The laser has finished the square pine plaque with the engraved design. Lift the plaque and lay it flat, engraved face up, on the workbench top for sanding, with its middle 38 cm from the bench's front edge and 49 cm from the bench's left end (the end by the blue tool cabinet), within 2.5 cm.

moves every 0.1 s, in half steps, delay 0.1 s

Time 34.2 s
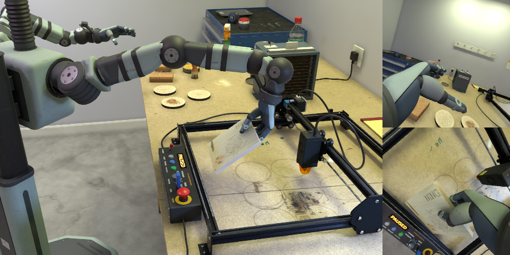C527 R540632505422562491561579508005t514535602i519553605m503553605r489552602e489580523 L431611678575520437435533432081t513510603i518411604m503411605r489410602e323585664

R494492497508534505500e499508472
R494492499509536507500m501492496e495508465
R494490501509536507500e495508469
R492490503510538505500
R491490505510538505500
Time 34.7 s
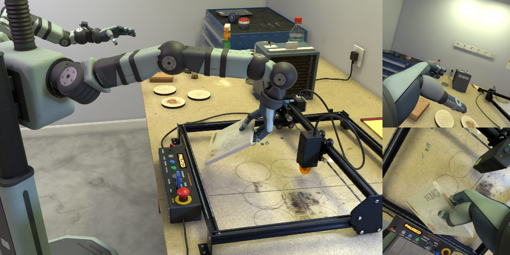C527 R539631506420558518558581497005t515535602i519552605m504552605r489552602e488581517 L431611678575520437435533432081t513510603i518411604m503411605r489410602e323585664

R493490505510536505500
R493490507512536505500e490492475
R491492509512536505500
R491490509512536505500
R491490511510536505500
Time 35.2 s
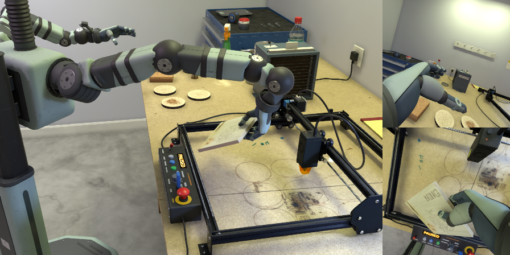C527 R538629509429551549552585487005t515535602i519552605m504552605r489552602e486579511 L431611678575520437435533432081t513510603i518411604m503411605r489410602e323585664

R493490513512536505500
R492490515512536505500
R492490515512536505500
R490490519513534507500
R492490521515534508500
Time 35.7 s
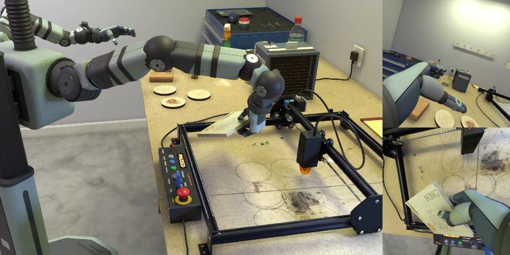C527 R538627515449539577541589481005t514535602i519552605m504552605r489552602e481574503 L431611678575520437435533432081t513510603i518411604m503411605r489410602e323585664

R493488525517532510500t501521488r501499500e476496459
R493488527519528512500e474502455
R493488531521526512500e479512454
R492490535525526513500e477522451
R494488540527526511500e477532449
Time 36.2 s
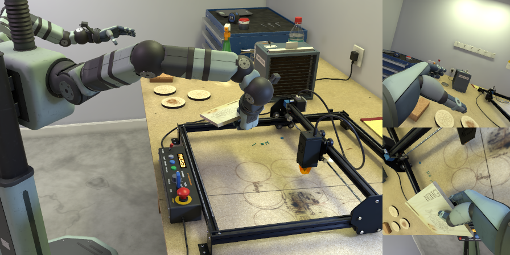C527 R538625522467522592528595488005t515535602i519552605m504553605r490553602e475574493 L431611678575520437435533432081t513510603i518411604m503411605r489410602e323585664

R494490542527524511500e481546450
R496490542525520511500
R496492542521518508500
R496492540519518506500
R494492542516516506500
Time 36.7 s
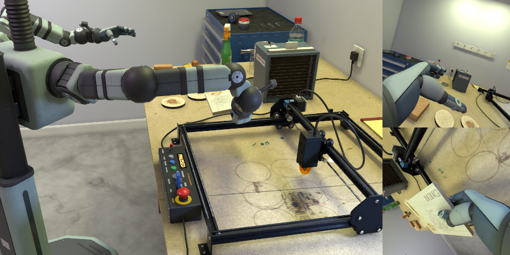C527 R538623534485498599518598505005t515535602i519552605m504553605r490553602e471586481 L431611678575520437435533432081t513510603i518411604m503411605r489410602e323585664

R494492544514516505500
R493494546512516503500
R494494558510520505500
R494496580505528507500t502521489i498483493
R494496596499532508500
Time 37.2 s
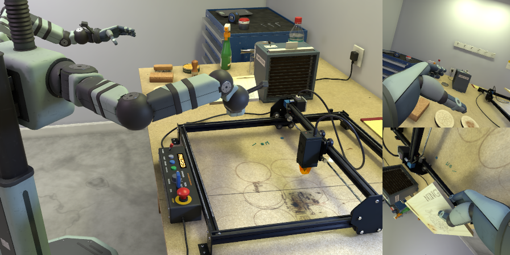C527 R538622550505488599514598512005t515535602i519552605m504553605r490553602e467603474 L431611678575520437435533432081t513510603i518411604m503411605r489410602e323585664

R494498602495530510500
R496500604493526509500
R496500602491524511500
R496500602491524511500
R496502602489526511500
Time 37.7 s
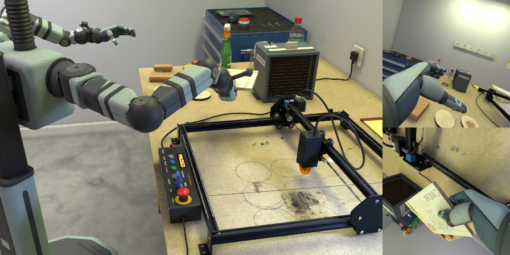C527 R538622575527495596508600503005t515535602i519552605m504553605r490553602e473605479 L431611678575520437435533432081t513510603i518411604m503411605r489410602e323585664

R496502602489526513500
R496502604489528513500
R496506600489530513500
R496508598487532513500
R497510592487534513500e541488631
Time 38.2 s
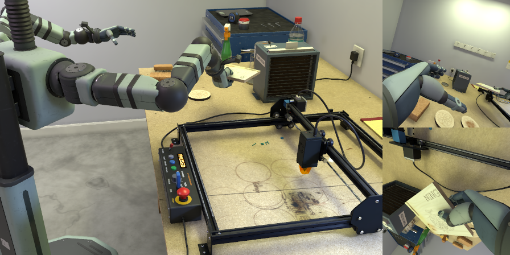C527 R538625601550509586496600492005t515535602i519552605m504553605r490553602e487601501 L431611678575520437435533432081t513510603i518411604m503411605r489410602e323585664

R498512584487534513500e527488629
R497522574487534513500
R499526570489536511500
R499534566489536513500e491470626
R502540562489536513500e479464627
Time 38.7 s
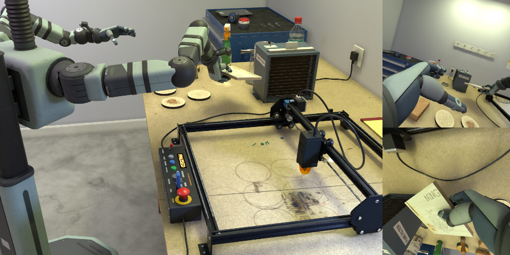C527 R539631621572525565481597484005t515535602i519552605m504553605r490553602e493597534 L431611678575520437435533432081t513510603i518411604m503411605r489410602e323585664

R502540559489534513500e467472625
R503546553491534513500e457486626
R502542540493530513500
R502530524495522510500
R501524514495514508500
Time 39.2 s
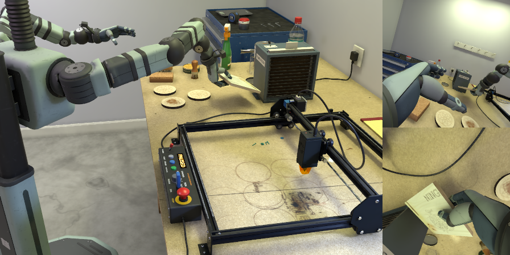C527 R541642635584539538465592483005t515535602i519552605m504553605r490553602e483592568 L430611679575520437435533432081t513510603i518411604m503411605r489410602e323585664

R501520510497512506500
R501528508495514508500
R501524510496512504500e422526593
R498504522502508498500e439516566
R497496514504506498500e476500522
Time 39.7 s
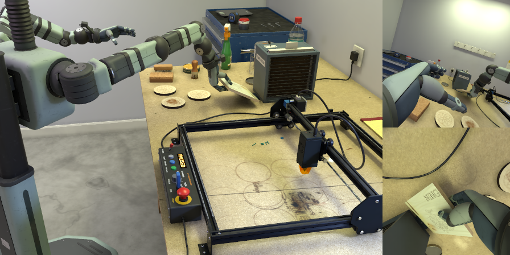C527 R542647638586543529460590485005t515535602i519552605m504553605r490553602e471596583 L430611679575520437435533432081t513510603i518411604m503411605r489410602e323585664

R497514488497510506500e494494503
R503526474493512507500e489514511
R502520482493510505500
R498518498
R496524500
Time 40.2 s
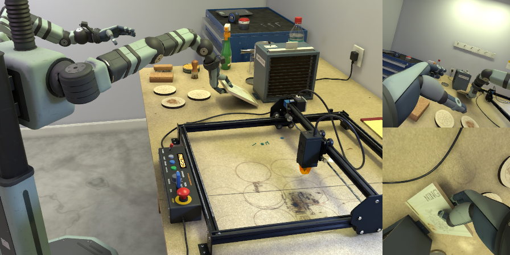C527 R542650639586546522456589486005t515535602i519552605m504553605r490553602e466599589 L431611679575520437435533432081t513510603i518411604m503411605r489410602e323585664

R497526494
R497522492i497482492m500491496r500499500
R497514492
hold
Ri502484494r500498500
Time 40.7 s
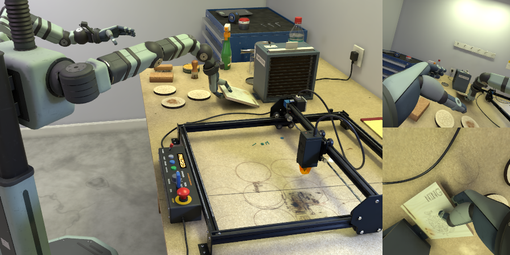C527 R542655640586545522457589486004t513536601i514553605m504553605r490553603e466602589 L430611679575520437435533432081t513510603i518411604m503411605r489410602e323585664

hold
hold
hold
Ri500483493r500497499
R497498490e498508502
hold
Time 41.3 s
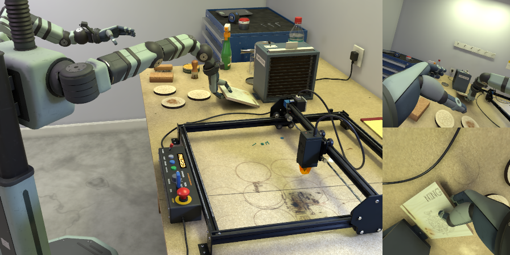C527 R542655639586545522457589486005t514536601i517553605m504553605r490553603e466602589 L430611679575520437435533432081t513510603i518411604m503411605r489410602e323585664

hold
hold
R499500494t501514493i499488496m500494497r500498500
Rt500503498i500497499m500499499r500499500
Rt500499500i500501500m500501500r500501500
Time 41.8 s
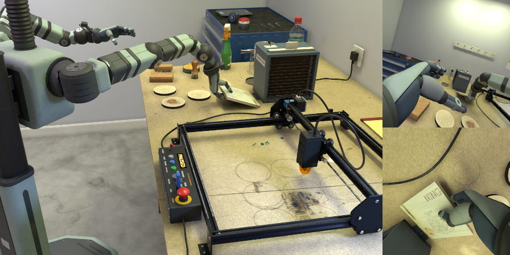C527 R543655639586545522457589486005t514535601i518553605m504553605r490553603e466603589 L430611679575520437435533432081t513510603i518411604m503411605r489410602e323585664

R494502495502500500500
R490504495504500500500
R487504493r500501500
R483506490500502502500t500497500i500503500m500503500r500503500
R481510490496502504500
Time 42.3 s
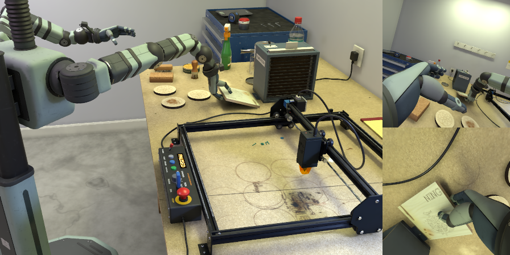C527 R542656639586546523456589488009t514533602i518555605m504555605r490555603e466602589 L430611679575520437435533432081t513510603i518411604m503411605r489410602e323585664

R479508492495500506500t500491501i500506499m500506499r500506499
R479502492493500507500t499494502i500502500m500502500r500502499
R485504490493500509500t499491502i500504500m500504500r500504499
R487510489493502511500t499493501i499502500r500502500
R491510491493502511500t499491501i499505500m500505500r500504500
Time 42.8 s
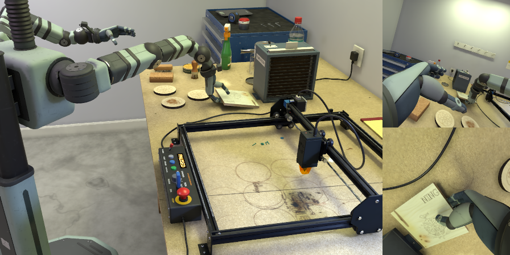C527 R538659638583552520451585483025t513524604i518561605m504561605r490561602e465603590 L430611679575520437435533432081t513510603i518411604m503411605r489410602e323585664

R493504491493502511500t500496501i499501500m499501500r500501500
R489500491493500509500t500494500i500504500m499504500r500503500
R487498491495500508500t500497500i500501500r500501500
R485496492499500506500t500494500i500504500m500508500r500504500
R481492492t500498500i500501500r500502500e498496504
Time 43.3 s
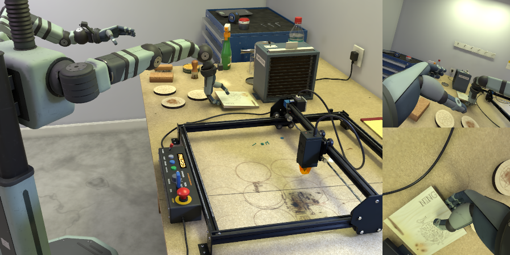C527 R536660638579560516444580479037t513515604i517566605m503564605r490564602e464604590 L430611679575520437435533432081t513510603i518411604m503411605r489410602e323585664

R475486491t500495500i500504500m500509500r500504500e493492505
R469474491t500498500i500501500r500502500
R465454490500498498500t500495500i500505500m500505500r500505500
R463440488t500497500i500502500m500499500r500503500e487470507
R469444487t500495500i500505500m500502500r500505500
